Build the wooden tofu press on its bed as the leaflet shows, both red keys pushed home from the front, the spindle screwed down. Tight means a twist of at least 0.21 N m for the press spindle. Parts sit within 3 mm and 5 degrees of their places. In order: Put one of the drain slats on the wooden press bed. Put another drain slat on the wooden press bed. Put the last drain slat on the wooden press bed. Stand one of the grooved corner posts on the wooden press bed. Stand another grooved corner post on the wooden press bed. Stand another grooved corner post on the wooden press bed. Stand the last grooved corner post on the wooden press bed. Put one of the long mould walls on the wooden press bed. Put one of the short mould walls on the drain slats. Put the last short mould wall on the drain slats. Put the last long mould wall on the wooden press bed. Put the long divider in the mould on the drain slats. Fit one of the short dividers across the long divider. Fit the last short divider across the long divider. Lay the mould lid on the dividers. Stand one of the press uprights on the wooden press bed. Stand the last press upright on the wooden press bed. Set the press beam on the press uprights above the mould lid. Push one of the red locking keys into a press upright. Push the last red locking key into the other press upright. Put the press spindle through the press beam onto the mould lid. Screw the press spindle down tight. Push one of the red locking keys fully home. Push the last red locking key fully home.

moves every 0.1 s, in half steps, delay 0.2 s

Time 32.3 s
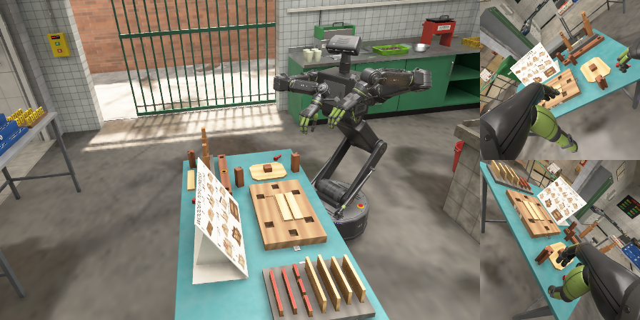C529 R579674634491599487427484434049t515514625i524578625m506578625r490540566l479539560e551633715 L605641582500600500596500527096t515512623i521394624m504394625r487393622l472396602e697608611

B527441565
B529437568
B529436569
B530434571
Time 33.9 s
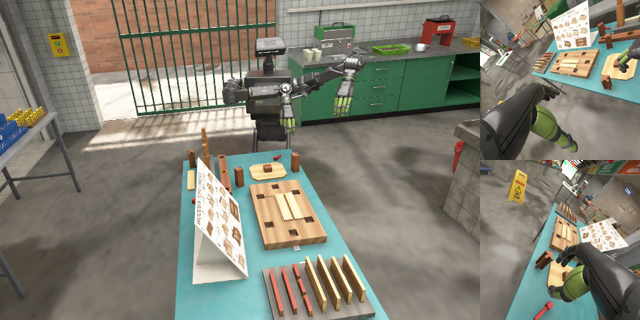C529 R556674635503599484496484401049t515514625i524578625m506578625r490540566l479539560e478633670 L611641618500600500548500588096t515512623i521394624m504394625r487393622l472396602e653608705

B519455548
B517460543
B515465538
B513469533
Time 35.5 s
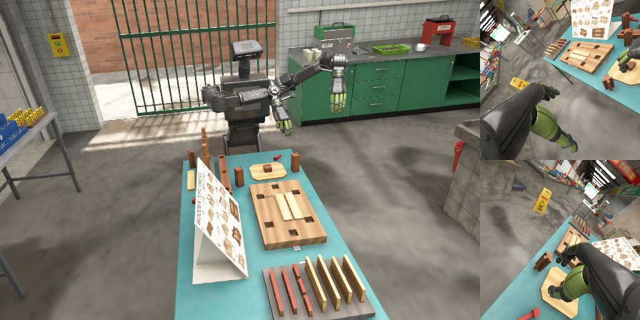C529 R548674631508599486525485404049t515514625i524579625m506579625r490540566l479539560e463633642 L606641630500600500520500598096t515512623i521394624m504394625r487393622l472396602e621608726

R399468475503474503500t500493500e377498485
R382480467503470503500e352510492
R378490466503468503500e350520506
R378494466503466503500e353524522
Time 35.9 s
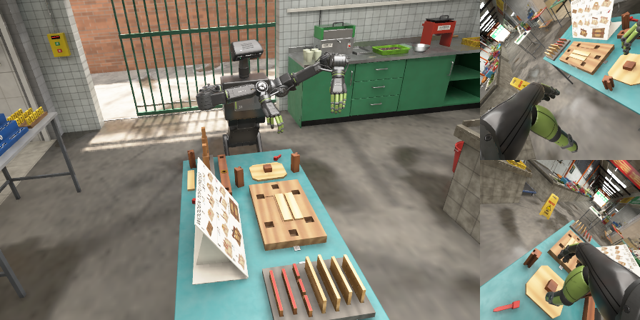C529 R532666627508599488539486409075t515502624i524591625m507591625r490540566l479539560e446628640 L606641630500600500520500598096t515512623i521394624m504394625r487393622l472396602e621608726

R379494468503466503500
R381496469503468503500
R381498469502468504500
R378498466502468504500
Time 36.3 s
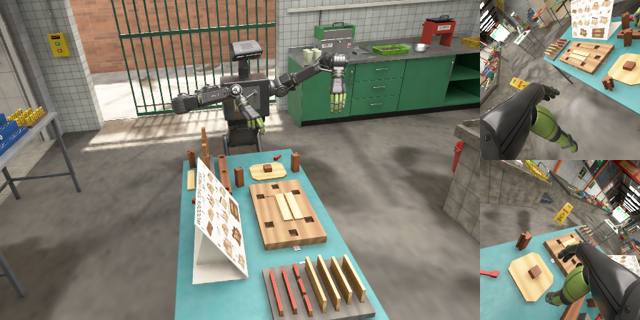C529 R506665619509599492561488421075t515502624i524592625m507592625r490540566l479539560e414633644 L606641630500600500520500598096t515512623i521394624m504394625r487393622l472396602e621609726

R378498466502468504500
R378498466502468504500
R379498468502466504500e444512552
R379500468502466504500
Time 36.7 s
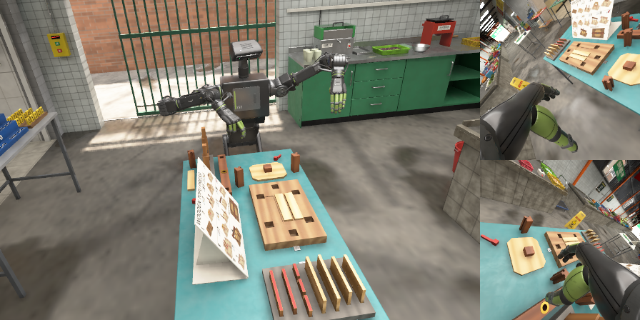C529 R480665612508600495578491438075t515502624i524592625m507592625r490540566l479539560e392640657 L606641630500600500520500598096t515512623i521394624m504394625r487393622l472396602e621609726

R379502468502466504500
R382508467502466504500
R382516467500464506500
R388534470500464506500
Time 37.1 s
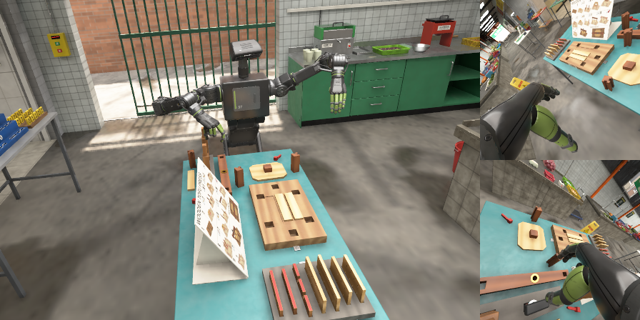C529 R454665605507600498591493459075t515502624i524592625m507592625r490540566l479539560e382643666 L606641630500600500520500598096t515512623i521394624m504394625r487393622l472396602e621608726

R396550472500462506500
R409570476500462506500e512514487
R424588480499464504500e515516484 L500498503
R440598484498466506500
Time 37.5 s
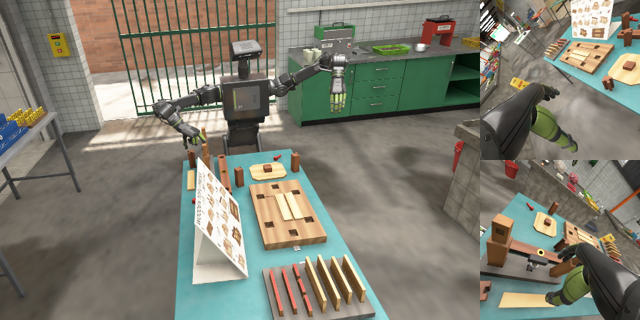C529 R433672599504600500598496481075t515502624i524592625m507592625r490540566l479539560e381646667 L606641630500600500520500598096t515512623i521394624m504394625r487393622l472396602e621608726

R451600489498468506500
R467586492499476504500
R477568496500486503500
R489546498500492503500
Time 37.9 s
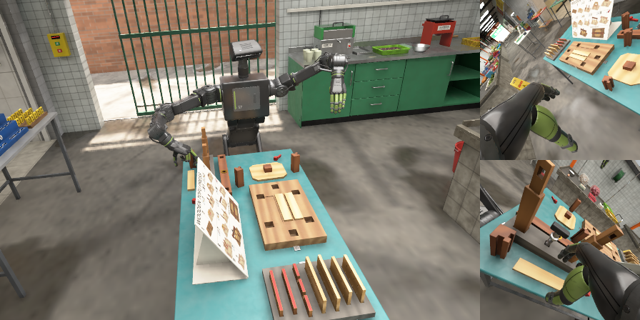C529 R419693595502600500600498506075t515502624i524592625m507592625r490540566l479539560e385651663 L606641630500600500520500598096t515512623i521394624m504394625r487393622l472396602e621609726

R496528502
R499512501
hold
hold
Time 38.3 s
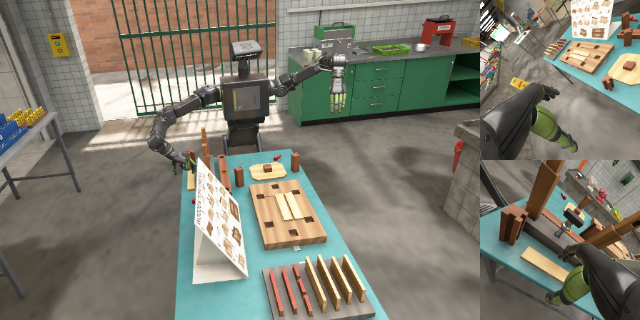C529 R416705594500600501599500514075t515502624i524592625m507592625r490540566l479539560e388655660 L606641630500600500520500598096t515512623i521394624m504394625r487393622l472396602e621609727

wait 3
R503496503
hold
R501498501
hold
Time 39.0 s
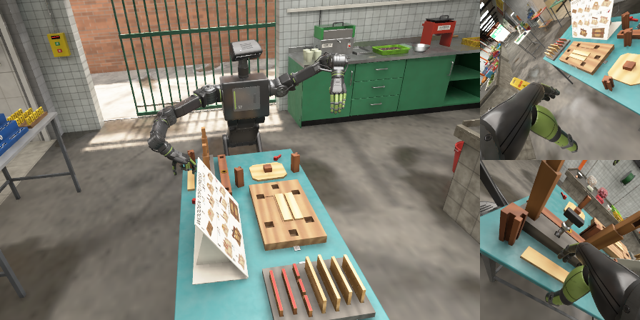C529 R416705594500600500599500514075t515502624i524592625m507592625r490540566l479539560e388656660 L606641630500600500520500598096t515512623i521394624m504394625r487393622l472396602e621609727

hold
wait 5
R499520501499500499500
R500540503
R507538504
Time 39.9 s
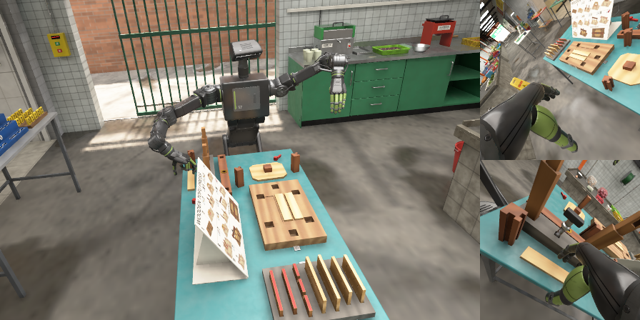C529 R416705594500600500599500514075t515502624i524592625m507592625r490540566l479539560e388656660 L606641630500600500520500598096t515512623i521394624m504394625r487393622l472396602e621609727

R513524503497498500500
R510518504
R503516503
R490508499
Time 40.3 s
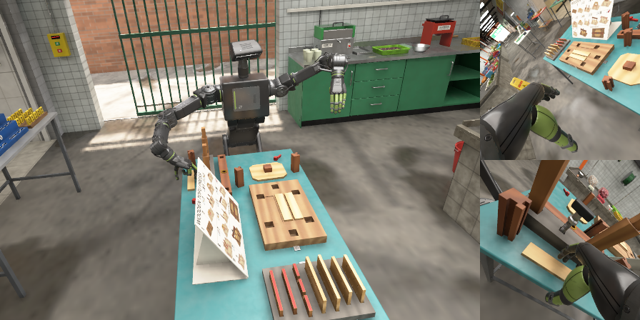C529 R418713594500600499599500514075t515502624i524592625m507592625r490540566l479539560e389659661 L606641630500600500520500598096t515512623i521394624m504394625r487393622l472396602e621609727

R477500499
R477494499
R484490500
R494482500
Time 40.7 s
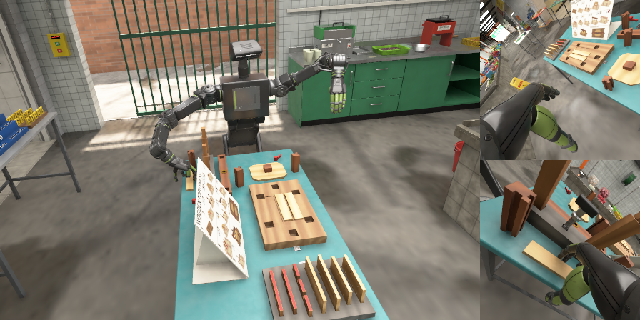C529 R415715594500600499599500514075t515502624i524592625m507592625r490540566l479539560e389660661 L606641630500600500520500598096t515512623i521394624m504394625r487393622l472396602e621609727

R499478501
R500484503
Re499490499
R501498501
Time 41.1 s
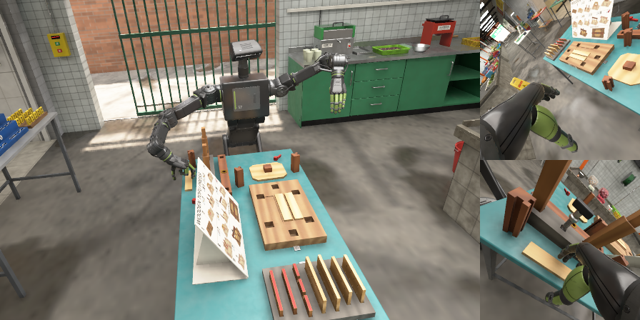C529 R414711593500600499599500514075t515502624i524592625m507592625r490540566l479539560e389659660 L606641630500600500520500598096t515512623i521394624m504394625r487393622l472396602e621609727

hold
R502494504t500506500i500494500m500494500
R506476511t500513500i500488500m500488500
R511460518i500488500m500488500
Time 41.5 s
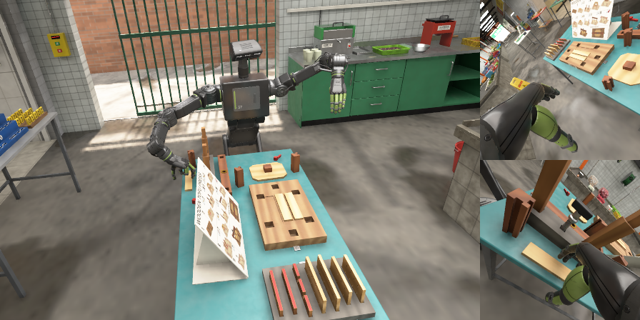C529 R414711593500600499599500514075t515502624i524592625m507592625r490540566l479539560e389657660 L606641630500600500520500598096t515512623i521394624m504394625r487393622l472396602e621609727

R517472532501502501500t500504500i500498500m500499500
R524494540503502500500t500509499i500496500m500496499r500500498l500500498
R517512529t500501500i500499500m500498500r500500501l500500499
R506518511t500507499i500494499m500493499r500500499l500500499
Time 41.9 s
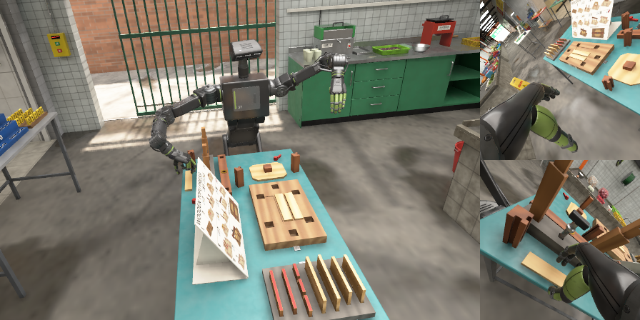C529 R417706597500600499599500514053t515513624i524580625m507581625r490540566l479539560e385656664 L606641630500600500520500598096t515512623i521394624m504394625r487393622l472396602e621609727

R500512503t500499500i500499500m500500501r500500501l500500501
Rt500499500m500500501
hold
hold
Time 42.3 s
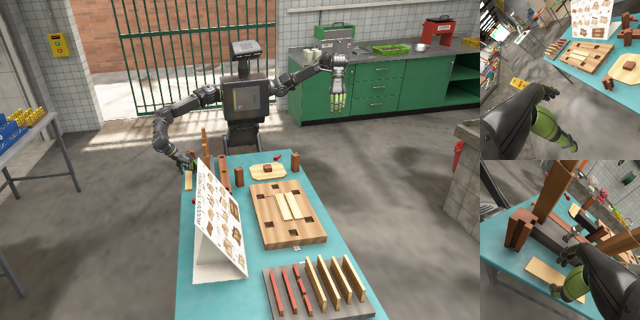C529 R419709601500600500599500513044t515518624i524577625m507577625r490540565l479539559e383657666 L606641630500600500520500598096t515512623i521394624m504394625r487393622l472396602e621609726

Rm500500499
hold
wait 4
R500518500
R500536500t500504500i500495500m500495500
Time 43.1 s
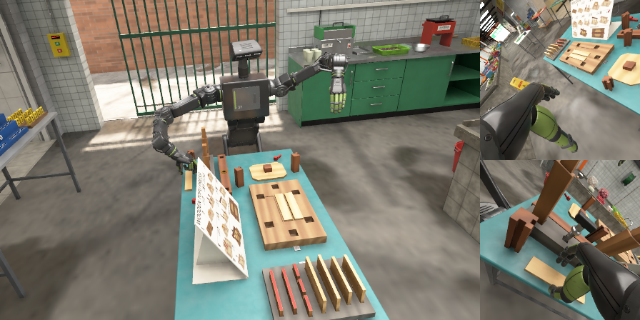C529 R419709601500600500599500513048t515516624i524578625m507578625r490540566l479539559e383657667 L606641630500600500520500598096t515512623i521394624m504394625r487393622l472396602e621609726

R500534500
R500522500497500500500t500504500i500495500
R499510501t500504500i500495500m500496500
Ri500495500m500496500
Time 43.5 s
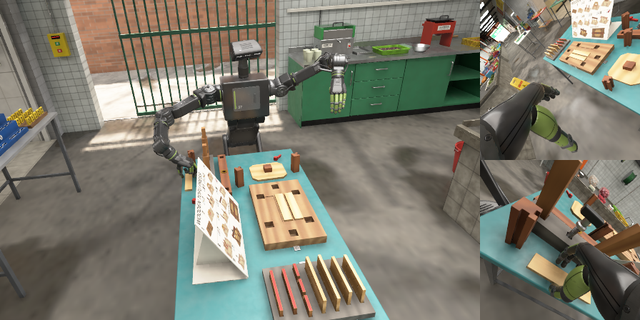C529 R419715600500600500599500513042t515518624i524575625m507575625r490540566l479539559e384659666 L606641630500600500520500598096t515512623i521394624m504394625r487393622l472396602e621609726

R500500503t500503500i500495500m500496500
Rt500503500i500495500m500496500
Rt500499500i500499500m500495500
Rt500506499i499497499m500498499
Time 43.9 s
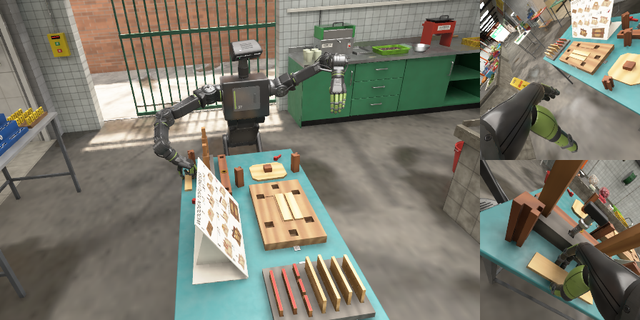C529 R419716600500600499599500513034t515521624i524570626m507570625r490540566l479539559e384660666 L606641630500600500520500598096t515512623i521394624m504394625r487393622l472396602e621609727

R497496503t501515497i499493498m500495498r500500497l500500497
R493472505500502500500t502522495i499491498m499493497l501500497
R484442509500508500500i499491498r500500497
R459418522500518500500i499489498m499491497r500500497l501501498
R435406534500528500500i499489497m500490497r500500497l500500498
R423404541500534500500l500500498e450454565
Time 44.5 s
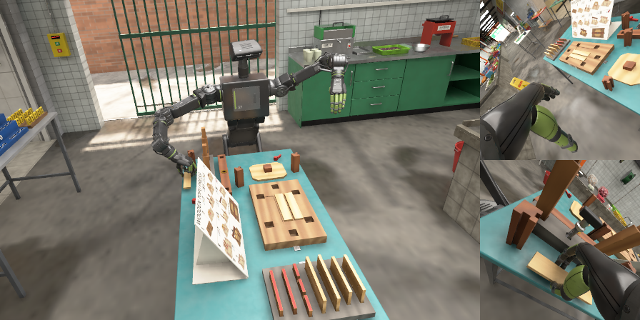C529 R417711601500600500599500511031t515523624i524569625m506569625r490540563l479539557e382658668 L606641630500600500520500598096t515512623i521394624m504394625r487393622l472396602e621609726

R422404540500534500500t501520495m500491497r500500497l500500498
R423404539501534499500
R430408537501532499500r500501497l500501498
R440422532500526500500
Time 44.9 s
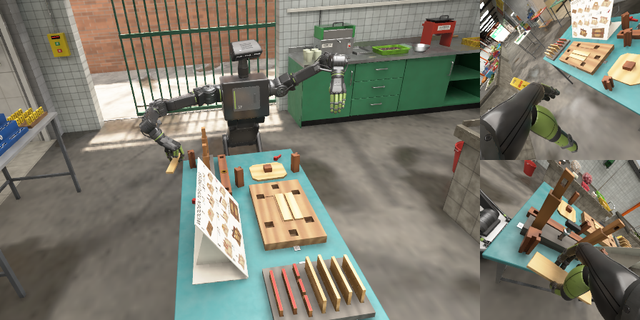C529 R402691609500600499599500488031t515523624i524568625m507569625r491540560l479540554e372649682 L606641630500600500520500598096t515512623i521394624m504394625r487393622l472396602e621609727

R452438527501522501500
R467458519501516501500t502520495r499501499l500501499
R479472511500508500500
R492486506
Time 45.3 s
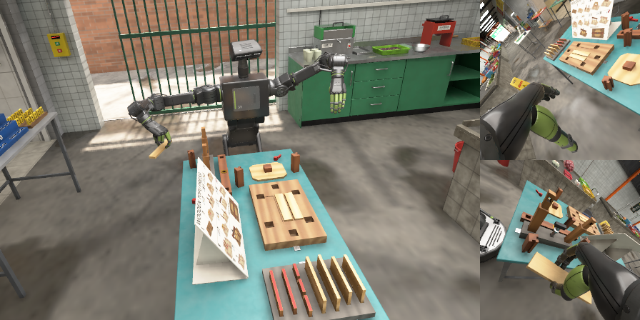C529 R388674616500600500595500468031t515523624i524568625m507569625r491541557l479540552e367645692 L606641630500600500520500598096t515512623i521394624m504394625r487393622l472396602e621609726

Rr500502499l500501499
R501498501
hold
hold
B499503497
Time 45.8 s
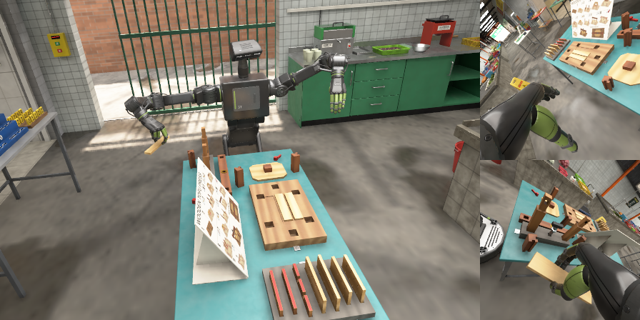C529 R386671617500600500593500464031t515523624i524568625m507569625r490542556l478542551e367644693 L606641630500600500520500598096t515512623i521394624m504394625r487393622l472396602e621609726

B497508492
B495514485
B493520479
B491525473
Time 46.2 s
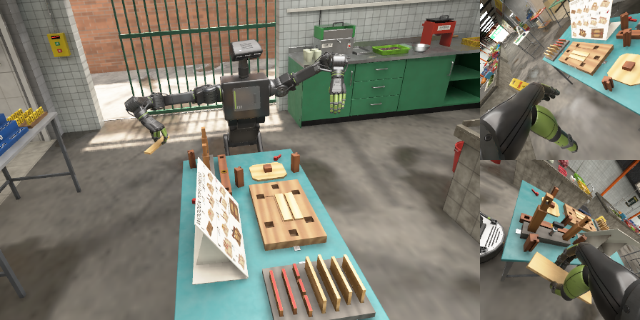C529 R385671619500600500593500463031t515523624i524568625m506569625r490543556l478542551e368644695 L605641629501600500521500598096t515512623i521394624m504394625r487393622l472396602e623609726

B489530468
R501496501500502500500 B487536463
B486541458
B485546452
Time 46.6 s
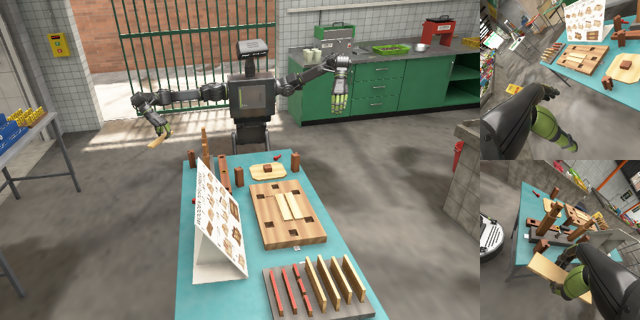C529 R387671635500600500589500455031t515523624i524568625m507569625r490543556l478542551e375644710 L608641626500600500530500595096t515512623i521394624m504394625r487393622l472396602e631609721

B484549448
B482554443
B481558439
B480561436
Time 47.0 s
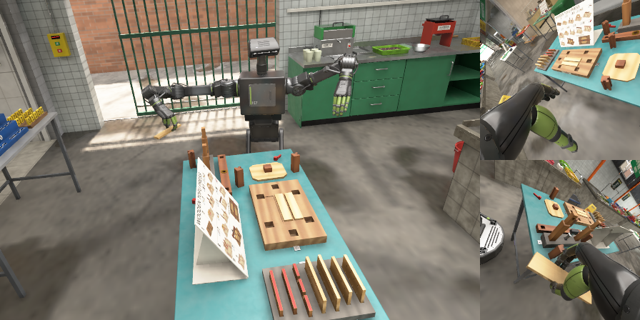C529 R393671661500600500581500442031t515523624i524568625m507569625r490543556l478542551e391644736 L610641620500600500544500590096t515512623i521394624m504394625r487393622l472396602e646609711

B480563434
R503498500 B479566431
B479569429
B479569429
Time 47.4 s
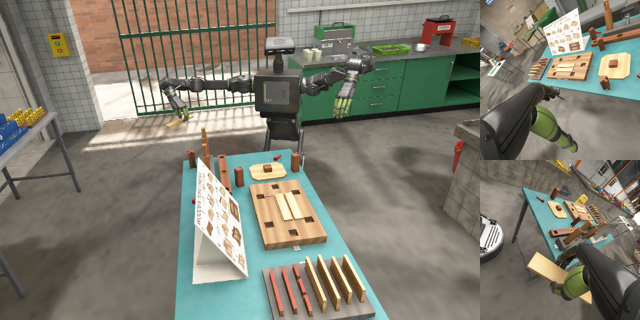C529 R406671694500600500568500427031t515523624i524568625m507569625r490543556l478542551e418644767 L611641612500600500560500580096t515512623i521394624m504394625r487393622l472396602e664609694

B478570427
B478571425
B478571426
Rt503520495i499490498 B478570427
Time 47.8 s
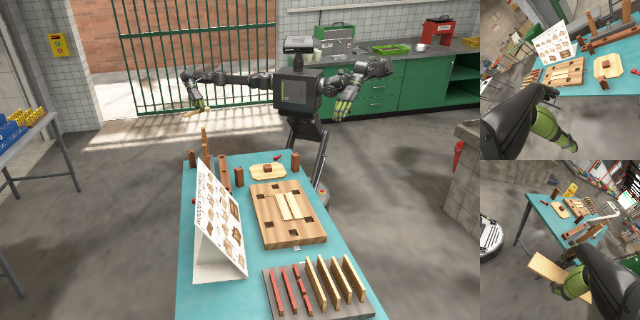C529 R429671727500600500551500414031t515523624i524568625m507569625r490543556l478542551e455644795 L610641602500600500576500565096t515512623i521394624m504394625r487393622l472396602e680609671

B478569428
B479567430
B480565433
B480563434
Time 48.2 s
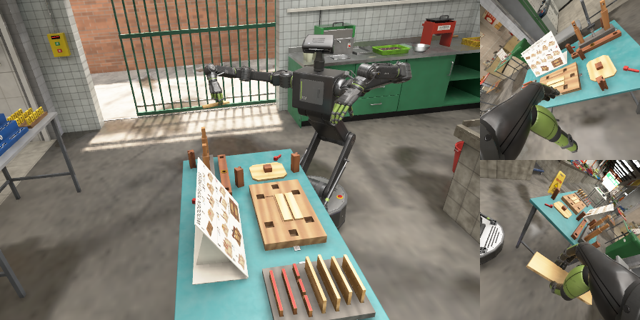C529 R454671752500600500533500406031t515523624i524568625m507569625r490543556l478542551e499644815 L608641593500600500587500549096t515512623i521394624m504394625r487393622l472396602e690609644

B481559438
B482556441
B483552445
B484549448
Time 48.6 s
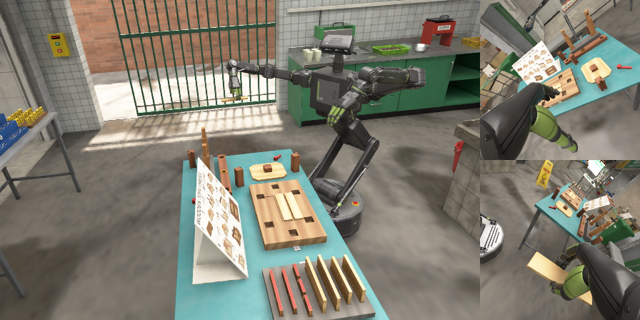C529 R488671772500600500512500401031t516523624i524568626m507569625r490543556l478542551e541644824 L603641584500600500596500528096t515512623i521394624m504394625r487393622l472396602e695609619

B485544454
B486540459
B488534464
B490529469
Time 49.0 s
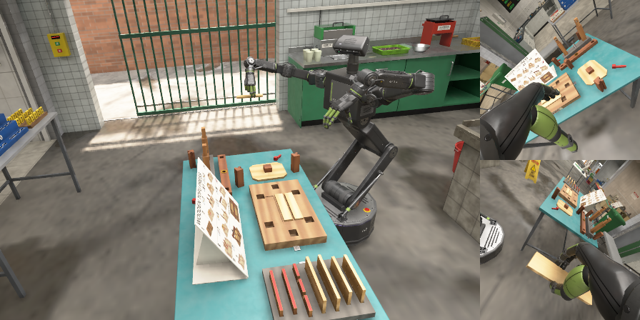C529 R513671782500600500497500400031t516523624i524568626m507569625r490543556l478542551e575644825 L599641579500600500599500514096t515512623i521394624m504394625r487393622l472396602e695609599

B491524475
B493518481
B496512487
B498506493
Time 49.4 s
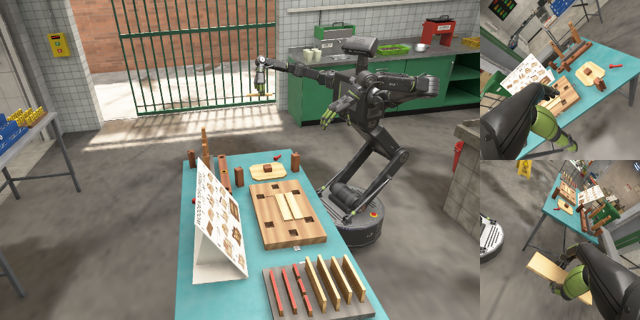C529 R528671786500600500488500401031t516523624i524568626m507569625r490543556l478542551e595644824 L596641576500600500600500505096t515512623i521394624m504394625r487393622l472396602e693609586

B500503498
B504505500
B509510501
B513516500
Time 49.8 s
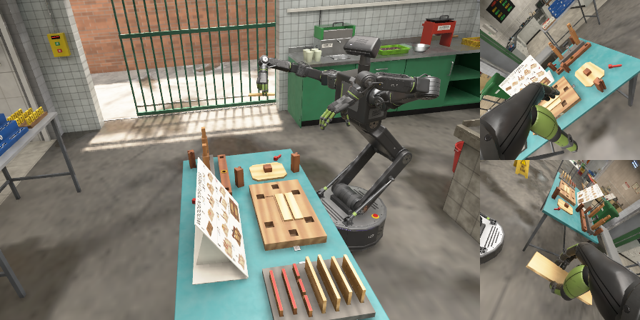C529 R531671787500600500486500401031t516523624i524568626m507569625r490543556l478542551e601644823 L595641575500600500600500503096t515512623i521394624m504394625r487393622l472396602e692609583

B517523500
B521528500
B526533500
B529538500
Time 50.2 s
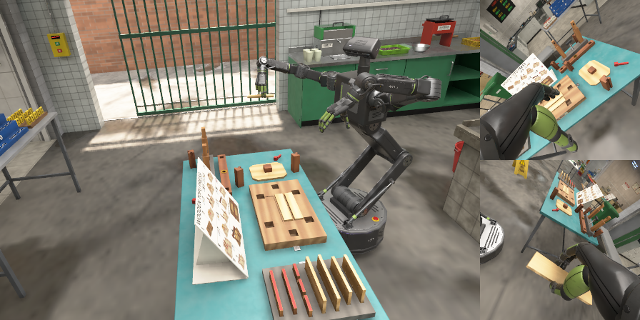C529 R529671779500600500486500401031t516523624i524568626m507569625r490543556l478542551e598644815 L593640568500600499600500503096t515512623i521394624m504394625r487393622l472396602e690609575

B532542500
B535545500
B538548499
B540551499
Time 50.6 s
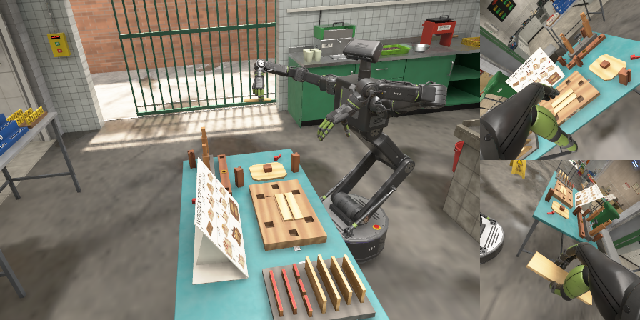C529 R523671757500600500486500401031t516523624i524568626m507569625r490543556l478542551e593644795 L587641546500600500600500503096t515512623i521394624m504394625r487393622l472396602e685609556

B542554500
B543556500
B544556499
B545557499
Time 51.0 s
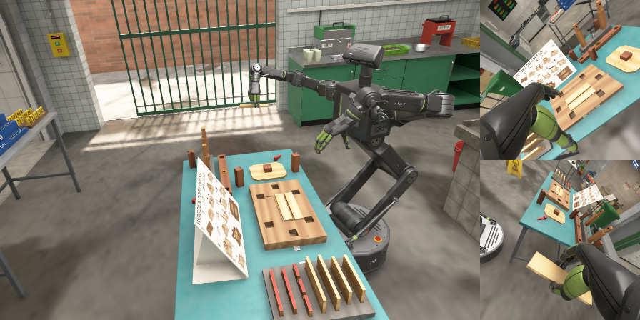C529 R514671729500600500486500401031t516523624i524568626m507569625r490543556l478542551e585644768 L578641518500600500600500503096t515512623i521394624m504394625r487393622l472396602e677609529

B544557500
B543557500
B543555500
B542554500
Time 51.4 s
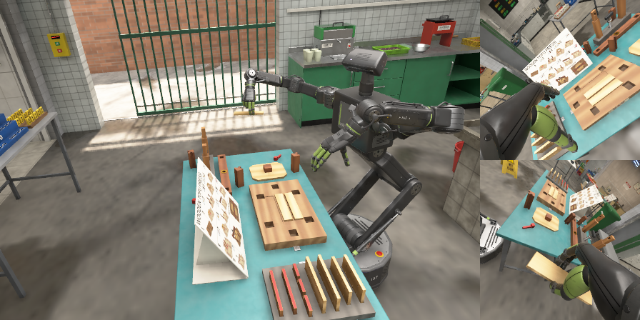C529 R506671699500600500486500401031t516523624i524568626m507569625r490543556l478542551e576644739 L569641488500600500600500503096t515512623i521394624m504394625r487393622l472396602e668609499

Rt501520495 B540551500
B537548499
B535545499
B532541500
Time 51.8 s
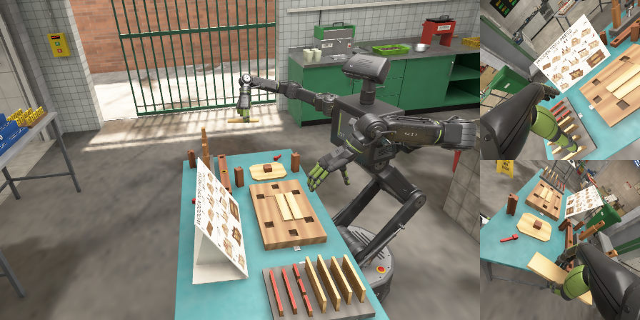C529 R498671671500600500486500401031t515523624i524568626m507569625r490543556l478542551e568644710 L561641460500600500600500503096t515512623i521394624m504394625r487393622l472396602e659609470

B529537500
B525532500
B521527500
B516522500
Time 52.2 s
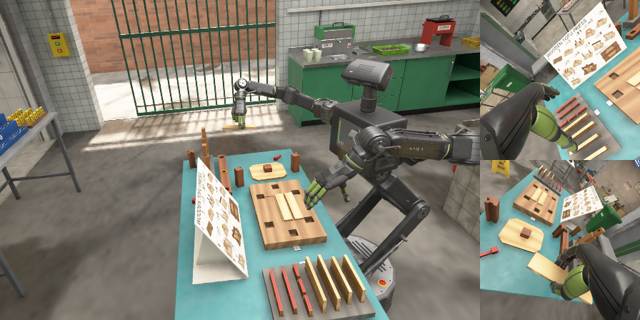C529 R492671652500600500486500401031t515523624i524568626m507569625r490543556l478542551e562644688 L555641441500600500600500503096t515512623i521394624m504394625r487393622l472396602e653609448

B512516500
B508510500
B504505500
hold
